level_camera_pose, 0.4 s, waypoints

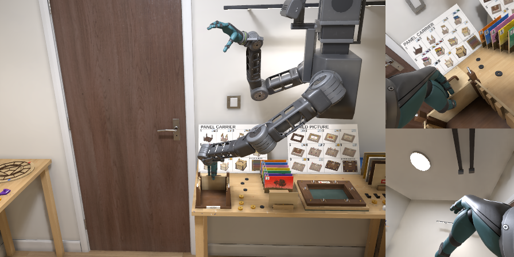R 113 158 1579, -70 34 -63, -48 -88 5, 96, tips 15 -12 123, 21 106 124, 4 106 125, -13 107 122. L 90 896 1655, 4 100 4, -19 5 -98, 13, tips 15 -33 124, 21 -61 126, 4 -60 125, -13 -61 121. Base. Camera 992, -1 35 94, 100 3 0
R528540645430534437452412505096t500500500i500500500m500500500r500500500 L522724664504600504481505402013t500500500i500500500m500500500r500500500 B500500500

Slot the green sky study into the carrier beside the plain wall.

L523719664504600504481505402012t500500501i500501499m500501500
